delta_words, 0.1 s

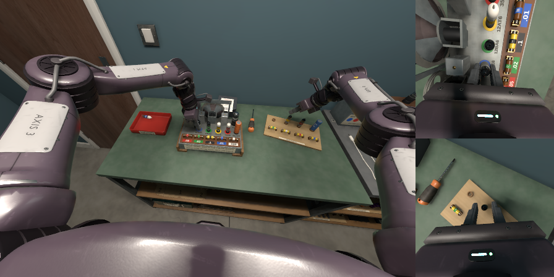R 463 503 564, -19 88 43, 91 0 41, 31. L -47 513 475, 23 97 -2, -10 1 -99, 23. Base. Camera 609, 0 80 60, 100 0 0

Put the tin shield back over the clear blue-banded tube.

R down 1 away 2 tipaway 0 L left 1 down 8 near 1 tipaway 0 close 23 B500500500
